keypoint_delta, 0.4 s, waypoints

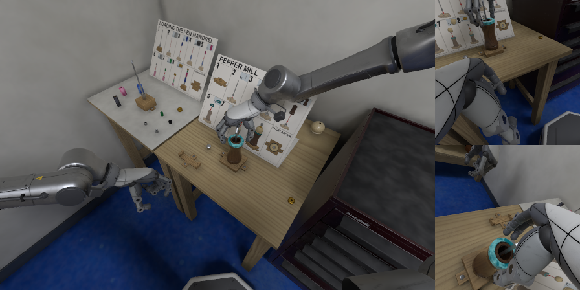R 64 492 445, 2 100 -2, -100 2 6, 67, tips 12 9 134, 26 92 136, 7 93 135, -11 44 68. L -180 562 250, 32 88 -36, -74 0 -67, 27, tips 15 -21 122, 17 -81 123, 7 -47 80, -11 -43 71. Base. Camera 625, 0 76 65, 100 0 0

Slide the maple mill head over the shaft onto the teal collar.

R500486501506500501497500500t500500499i500501500m500501500r500500503 L500500500497500497503500503t500501500i500500500m500500500r500500500 B500500500
